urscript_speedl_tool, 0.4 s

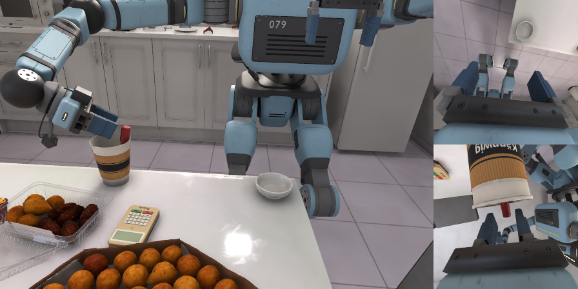R -230 266 604, 83 52 22, -26 -1 97, 36. L 232 67 589, 0 100 0, -100 0 5, 94. Camera 411, 1 45 89, 100 -3 0

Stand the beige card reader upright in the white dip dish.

speedl(in_tool([-0.039, 0.002, -0.132, 0.00, 0.00, 0.00]), a=5) # right
rq_move(157) # right
speedl(in_tool([0.000, 0.000, 0.000, 0.00, 0.00, 0.00]), a=5) # left
rq_move(0) # left
